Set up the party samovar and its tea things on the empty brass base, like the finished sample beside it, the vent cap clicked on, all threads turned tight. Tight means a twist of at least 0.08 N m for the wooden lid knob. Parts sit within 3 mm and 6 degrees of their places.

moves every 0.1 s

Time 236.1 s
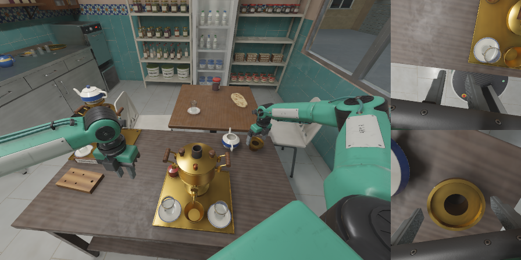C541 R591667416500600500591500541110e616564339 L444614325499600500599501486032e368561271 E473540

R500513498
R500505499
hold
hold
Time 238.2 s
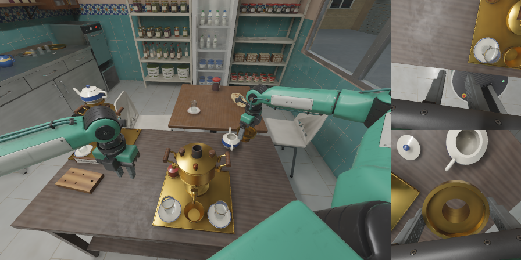C541 R563631395500600501569499573095e626555329 L444614325499600500599501486032e368561271 E473540

R454465467499483500500
R454464466500482500500e490488509
R454465466500482500500e487485511
R454465466499482500500e483484514
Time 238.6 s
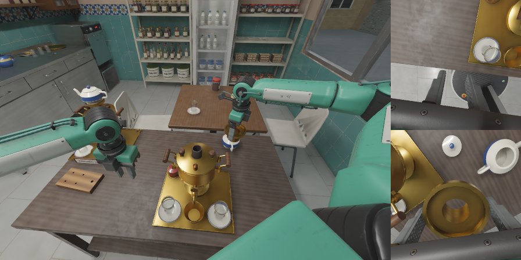C541 R543617381500600501547499588095e623550332 L444614325499600500599501486032e368561271 E473540

R454465467499482500500e480485516
R453465466499482500500e475482518
R454465466500482500500e472480518
R454465466500482500500e471477517
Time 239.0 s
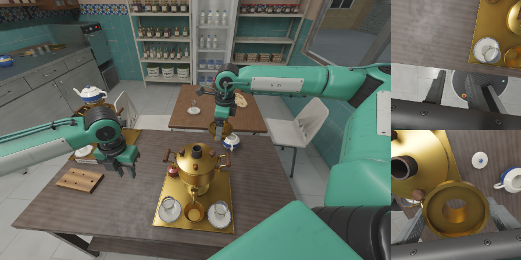C541 R523602367500600501521499598095e613543339 L445614325499600500599501486032e368561271 E473540

R455466466499483500500e467477517
R456471468499484500500e465480517
R460479471500485500500e466482515
R471496478500488501500e473490511
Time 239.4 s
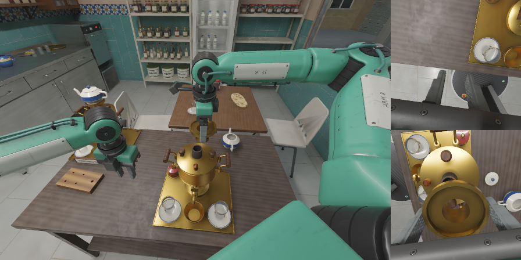C541 R506592355500600501498499600095e599533346 L445614325499600500599501486032e369561271 E472540

R482512487500493501500
R492517494
R498514497500499500500
R500507498
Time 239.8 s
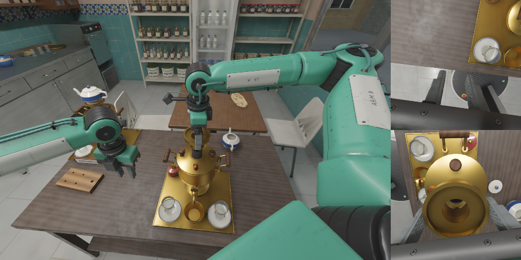C541 R502599353500600500493500600095e595534348 L445614325499600500599501486032e369561271 E473540

hold
hold
R500504499
R500511500499500500500
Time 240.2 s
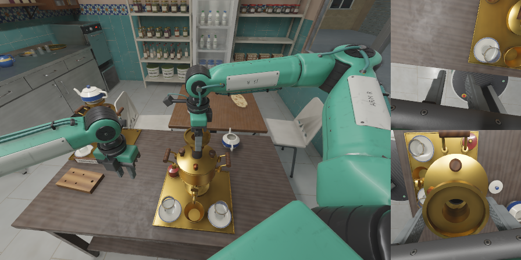C541 R503601353500600500493500600095e595535349 L445614325499600500599501486032e369561271 E473540

R500516500
R499519500
R500520499500500501500
R500518498
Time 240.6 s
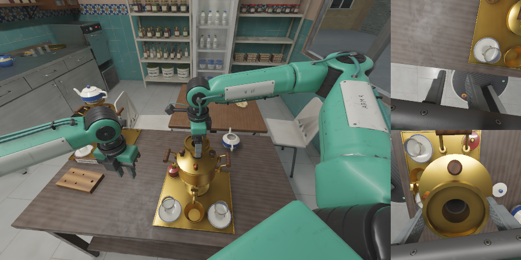C541 R503610353499600499493501600095e595539350 L445614325499600500599501486032e369561271 E473540

R500514498
R499508499e495501502
R499503499
hold
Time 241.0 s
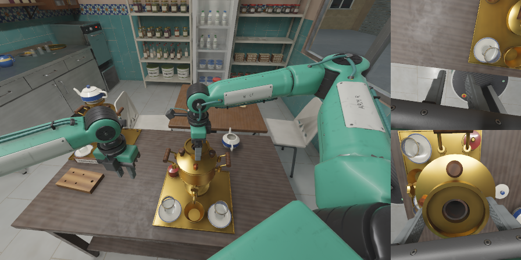C541 R502613353499600499493500600095e594540350 L445614325499600500599501486032e369561271 E473540

hold
R501500498
hold
R502500497
hold
R502500497
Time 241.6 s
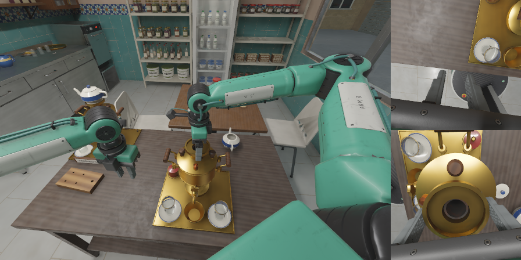C541 R503613353499600499493500600095e595540350 L445614325499600500599501486032e369561271 E473540

R501500497
hold
hold
R500498499500500500500
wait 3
R500499498500500500515
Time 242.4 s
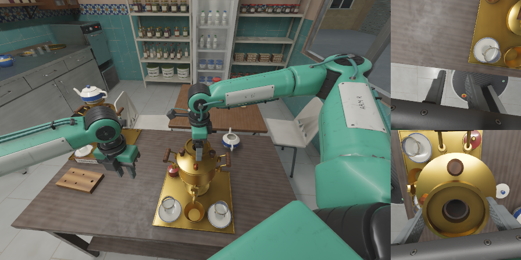C541 R503613353499600499493501600095e595540350 L445614325499600500599501486032e369561271 E473540

hold
hold
hold
R500497499
R500492498500500499500
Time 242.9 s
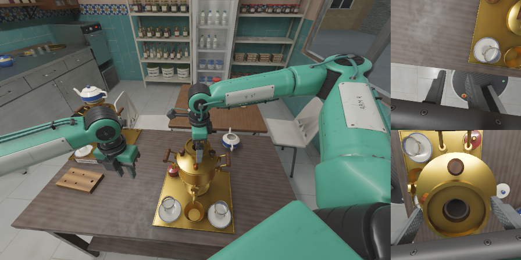C541 R503613353499600499493501600110e595540350 L445614325499600500599501486032e369561271 E473540

R500483498
R501470499500501500500
R505465505500506500500
R514472518500514500500
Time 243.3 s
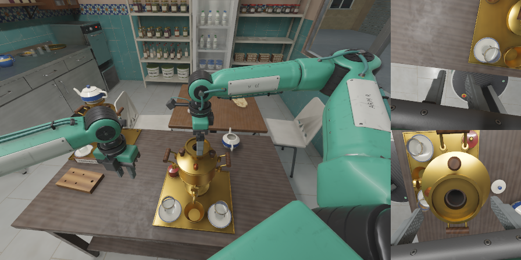C541 R504602354499600499497501600110e597537348 L445614325499600500599501486032e369561271 E473540

R523485530500521500500e517500491
R531502539500528500500e520505490
R534514545501532499500e518510492
R535518547500533499500e515512494
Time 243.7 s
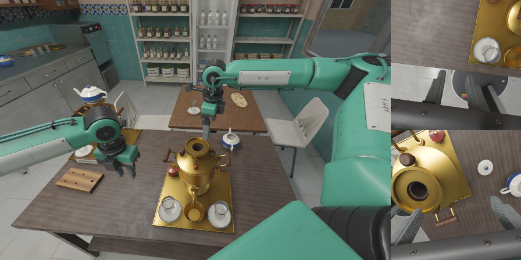C541 R517601370499600499536501593110e606539344 L445614325499600500599501486032e368561271 E473540

R535518546500533500500e512511495
R535518546501533500500
R535517546501533499500
R535517546501533499500
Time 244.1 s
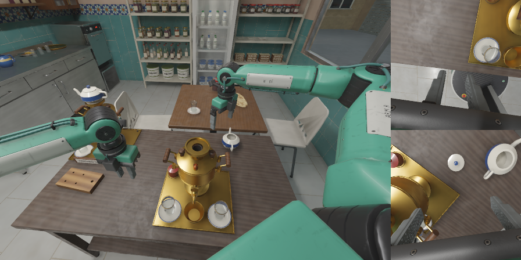C541 R532610391500600499577501564110e610544342 L445614325499600500599501486032e368561271 E473540

R534519545501533499500
R533524544501532500500e493506506
R531529541501529500500
R527536537501526500500
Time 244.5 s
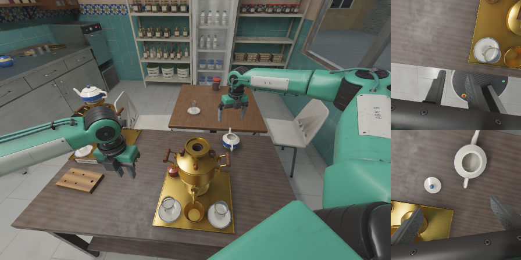C541 R547621411500600499598500521110e609547343 L445614325499600500599501486032e368561271 E473540

R522544531500522499500
R516551523500517499500
R510552515501511500500
R505548507502506500500
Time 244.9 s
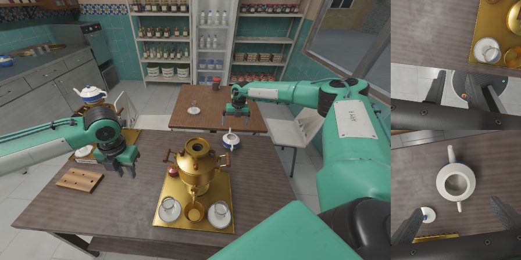C541 R556642421500600499600499493110e603556348 L445614325499600500599501486032e368561271 E473540

R502539502e486515508
R499525500501500500500
R498514499
hold
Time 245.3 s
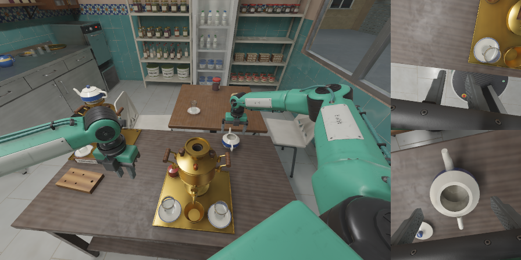C541 R556655422501600500600499491110e599560350 L445614325499600500599501486032e368561271 E473540

R500500498500500500500
hold
hold
R499504499
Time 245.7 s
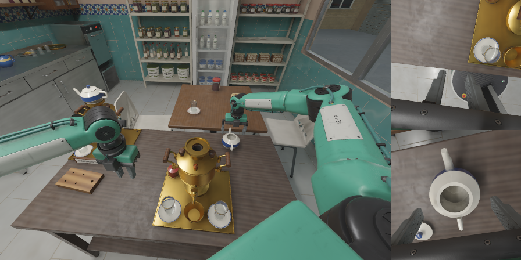C541 R556656422501600499600499491110e599561350 L445614325499600500599501486032e368561271 E473540

R498510500
R498519500
R499526500501500501500
R499529499
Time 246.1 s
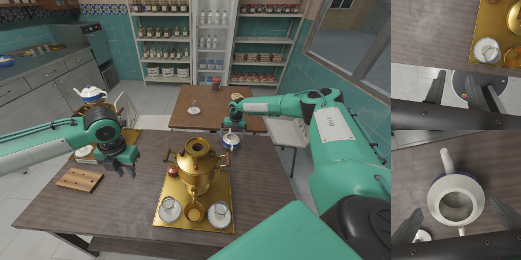C541 R556664423500600500600500491110e597565351 L445614325499600500599501486032e368561271 E473540

R500526499
R500519499
R499512499
R499505499
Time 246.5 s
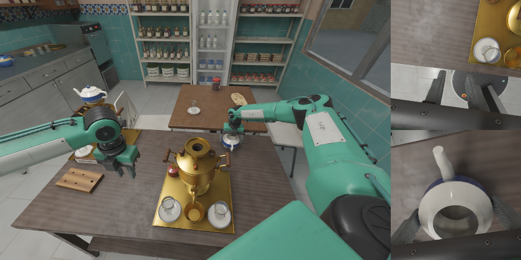C541 R556674423500600500600500492110e594570352 L445614325499600500599501486032e368561271 E473540

hold
hold
R500498498500500500483
hold
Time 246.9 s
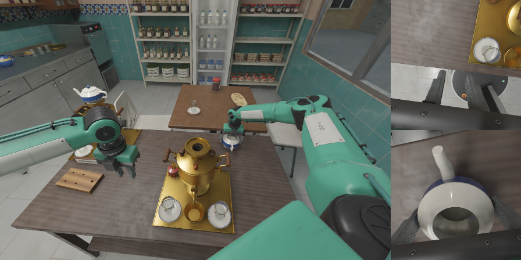C541 R556674423500600500600500492107e593570352 L445614325499600500599501486032e368561271 E473540

hold
hold
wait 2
R499491499
R499483499
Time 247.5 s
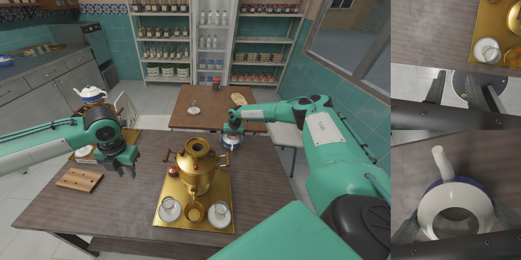C541 R556673423500600500600500492107e594570352 L445614325499600500599501486032e368561271 E473540

R500468499
R500454498
R499443497500499500500e512473496
R497438495500498500500
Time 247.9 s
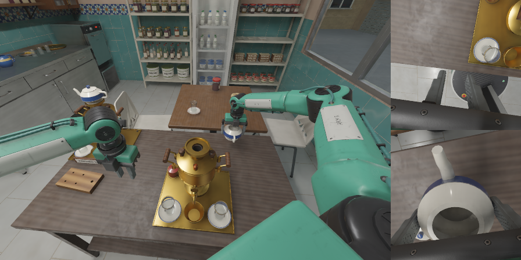C541 R556653422500600500600501493107e599561349 L445614325499600500599501486032e368561271 E473540

R494437490500495499500
R490439484500491499500
R484443477500487500500
R479447471500483500500
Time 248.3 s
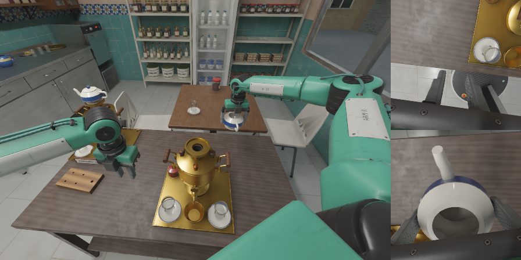C541 R550627415500600501600500508107e607551345 L444614325499600500599501486032e368561271 E473540

R474454464499479500500e506484494
R470460459499475499500e503483495
R467466456500472499500
R465470453500471500500
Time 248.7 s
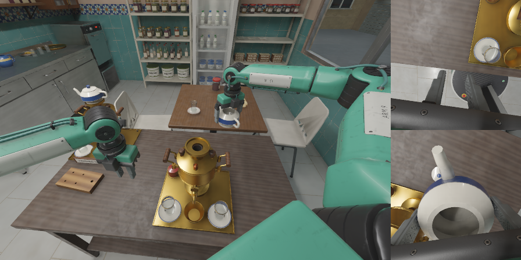C541 R537611398500600501589499545107e611544341 L445614325499600500599501486032e368561271 E473540

R465472452499471500500
R466473452499471500500
R465473452499471500500e488486505
R464472452500470500500e484483506
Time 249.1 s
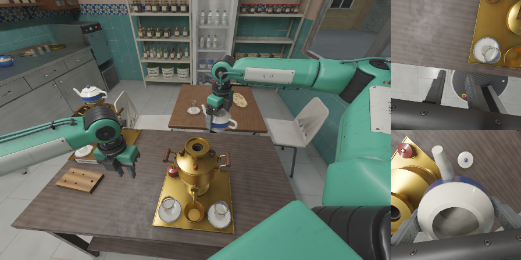C541 R522600378500600501562499579107e609540342 L445614325499600500599501486032e368561271 E473540

R464473452500471500500
R464474451499471500500
R466479454499472499500
R469487458500474499500e475486510
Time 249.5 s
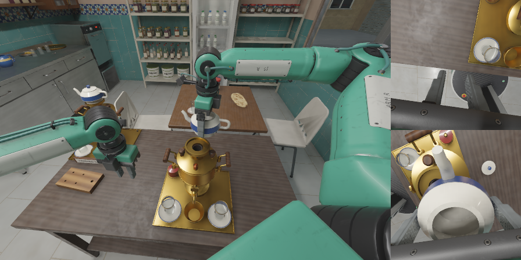C541 R508590359501600501523499597107e601533345 L445614325499600500599501486032e369561271 E473540

R477502469500481500500e480492508
R487515482499490501500
R494519491499495500500
R498514496
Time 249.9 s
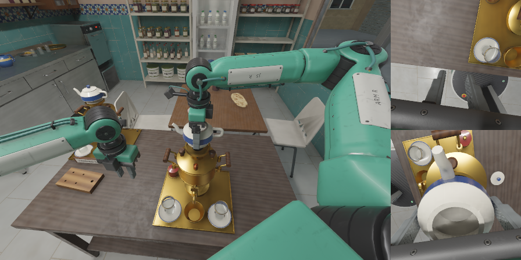C541 R503596352501600500509500600107e595533347 L445614325499600500599501486032e369561271 E473540

R499507498
hold
hold
hold
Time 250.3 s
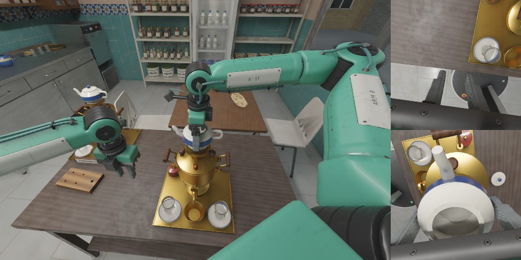C541 R503597352501600500509500600107e595533348 L445614325499600500599501486032e369561271 E473540

R500503500499500501500
R499507501
R499511501499500501500
R499512501
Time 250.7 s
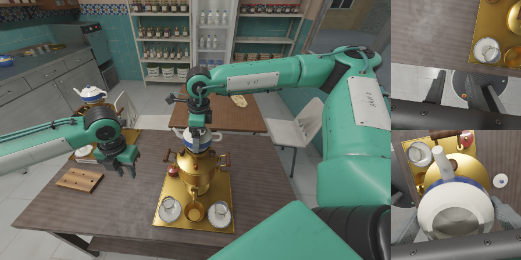C541 R503602353499600499509501600107e595535348 L445614325499600500599501486032e369561271 E473540

R499510500
R500507498
R500503498
hold
hold
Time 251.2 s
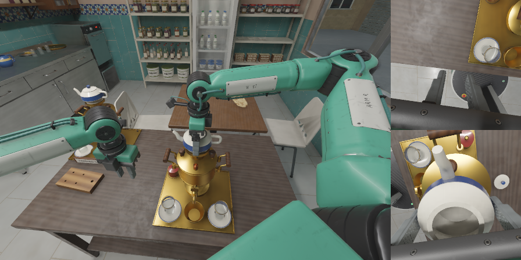C541 R503604353499600499509501600107e595537349 L445614325499600500599501486032e369561271 E473540

hold
R500500499500500500510
hold
R500496499
R499489499
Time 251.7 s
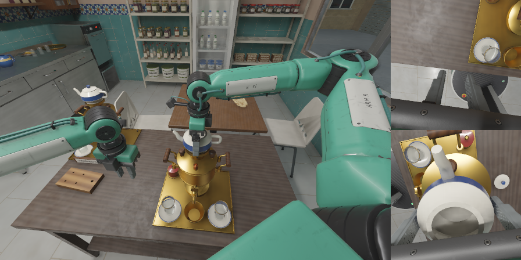C541 R503604353499600498509502600110e595537349 L445614325499600500599501486032e369561271 E473540

R499477498
R500464497e500485496
R503456503500502500492e502483494
R507455513500505500500e504485493
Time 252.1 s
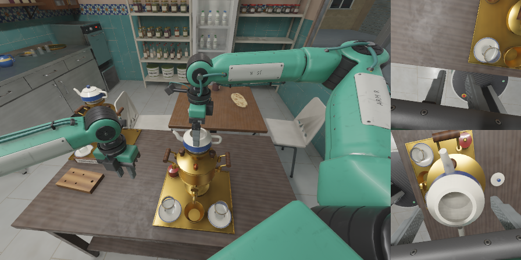C541 R503590354499600499510501599104e596532347 L445614325499600500599501486032e369561271 E473540

R513468528500510500479
R520489543500514500500
R524506552500517499482
R526514555501518499500
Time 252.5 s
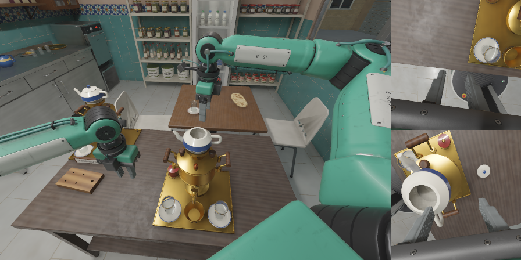C541 R511584372499600498530502596065e600532345 L445614325499600500599501486032e369561271 E473540

R524521551501518500485e504510501
R522530546501516500500
R518540540501514499490
R514550531501510499500
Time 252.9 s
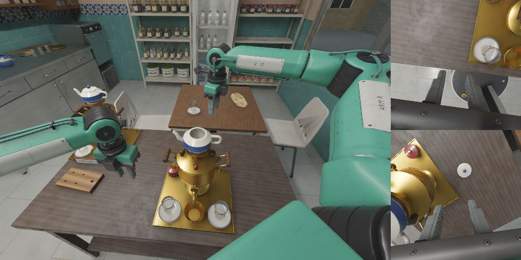C541 R521597392499600499552502586039e602538346 L445614325499600500599501486032e368561271 E473540

R508556521501507499500
R504560510501504500500e494519507
R501562503e493519507
R500562500e491522508
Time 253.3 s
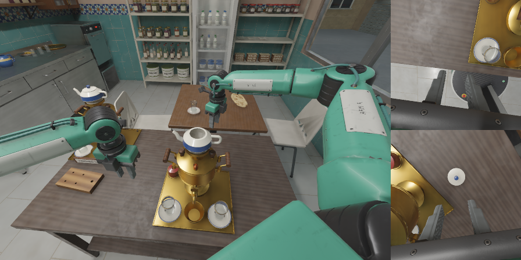C541 R524623398499600499558501582039e600547348 L445614325499600500599501486032e368561271 E473540

R499562499501500500500e489522508
R499562499e486524509
R499557499e486523508
R499551498e485522508
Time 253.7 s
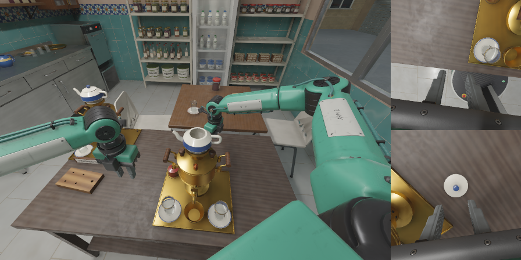C541 R524650398500600499558501582039e595556352 L445614325499600500599501486032e369561271 E473540

R499538499e487517506
R499524499
R500512499
R500504498
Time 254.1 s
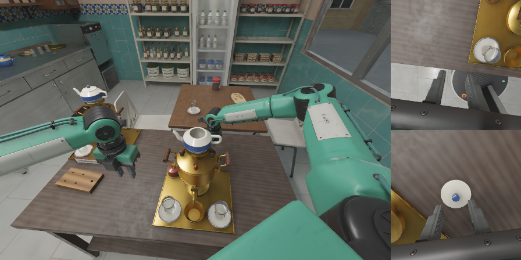C541 R524663398500600499558501582039e592562353 L445614325499600500599501486032e369560271 E473540

hold
R499498499
hold
hold
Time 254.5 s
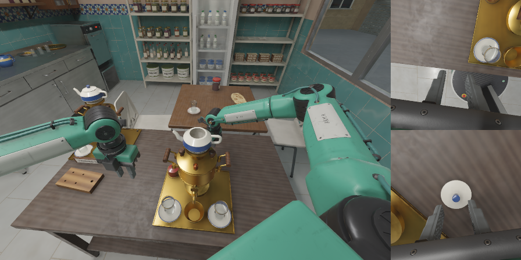C541 R523663398499600500558501582039e592562353 L445614325499600500599501486032e369560271 E473540

R500504499
R500511498
R500519498500500499500
R501524499
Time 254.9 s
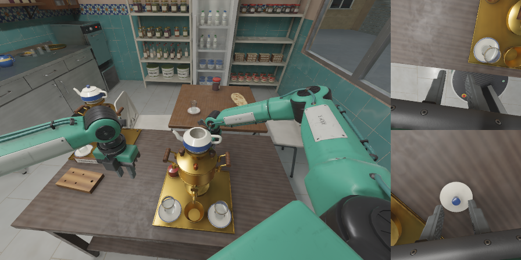C541 R523668398500600500558500582039e590564354 L445614325499600500599501486032e368561271 E473540

R500520499
R500514498
R500506498
hold
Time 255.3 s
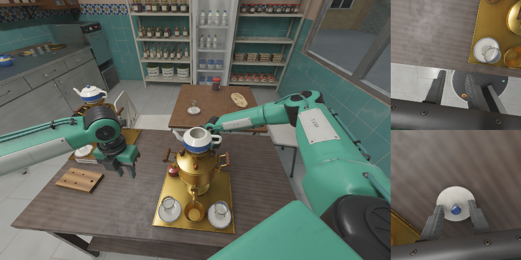C541 R524675398500600499558500582039e588568354 L445614325499600500599501486032e369560271 E473540

hold
R499498499501500500460
hold
hold
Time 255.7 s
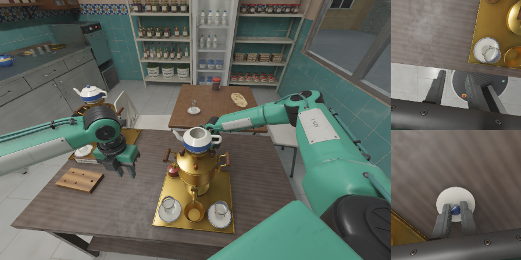C541 R524675398500600500558500582015e588568355 L445614325499600500599501486032e369560271 E473540

hold
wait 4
R500492499
R500483499
R500468499
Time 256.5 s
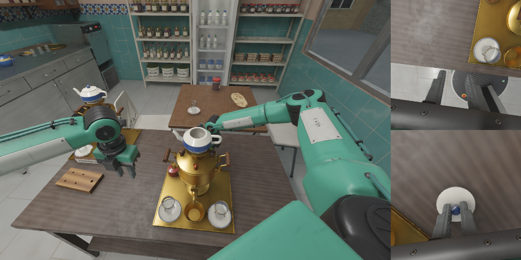C541 R524672398500600500558500582014e589566354 L445614325499600500599501486032e369560271 E473540

R500456498
R500445498e511475496 Le500501501
R500438498e511474495
R500435498e511476494
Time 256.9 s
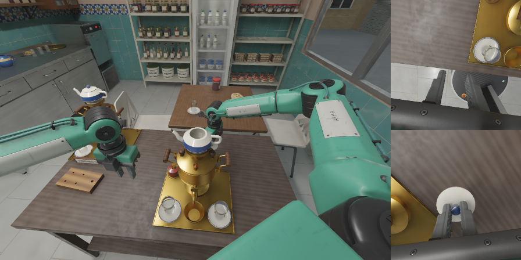C541 R524650398500600501558499582014e596556352 L445614325499600500599501486032e369561271 E473540

R500436498e509478494
R500436498e507477494
R500436498e504478495
R500435498e503479495
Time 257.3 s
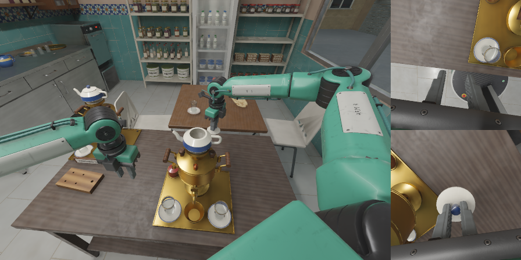C541 R524622398500600501558499582014e600546348 L445614325499600500599501486032e368561271 E473540

R499436496e500480496
R496438490499497500500e499480496
R492440482500494500500e498480496
R487446471500491500500e498481496
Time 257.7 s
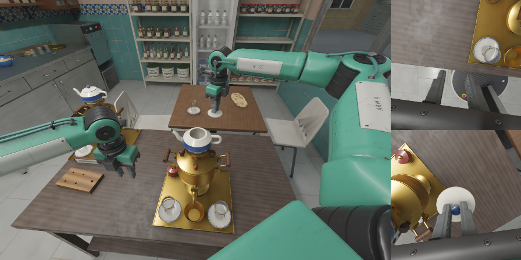C541 R522595394500600500554500584014e602537345 L445614325499600500599501486032e368561271 E473540

R483455460500488499500
R478467451500485499500
R476479446499484500500
R474487443499483500500
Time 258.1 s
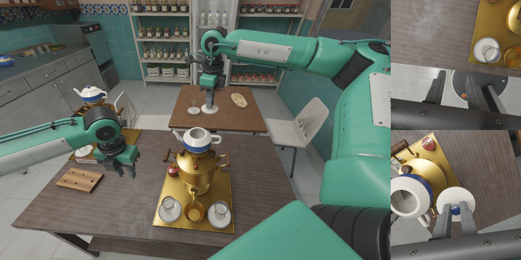C541 R513580375500600501535499594014e601531344 L445614325499600500599501486032e369561271 E473540

R474493443499482500500e488489503
R478501452499485500500e487492504
R484507464500489500500e489496504
R490511479500493501500
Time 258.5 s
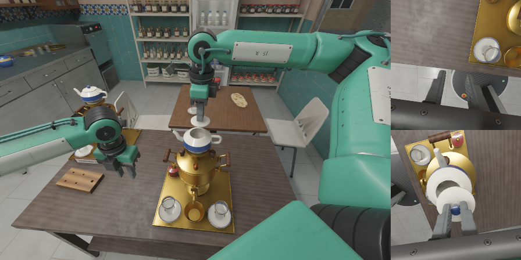C541 R504579355500600501513499599014e596527345 L445614325499600500599501486032e369561271 E473540

R496511491
R499507497
hold
hold
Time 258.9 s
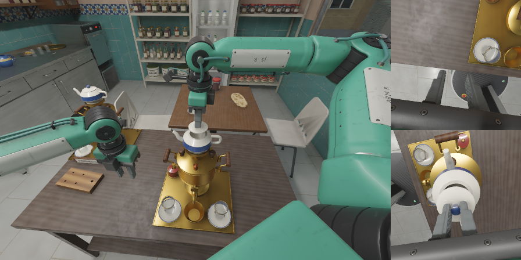C541 R503583353499600500511500599014e596528346 L445614325499600500599501486032e369561271 E473540

hold
hold
R499503499
R499508500
R499512500
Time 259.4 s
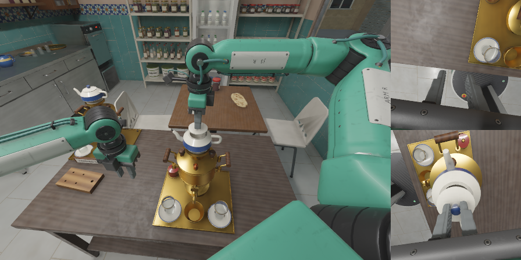C541 R503585353500600500511500599014e596529346 L445614325499600500599501486032e369561271 E473540

R498513499
R499511499
R500507499
R500503499
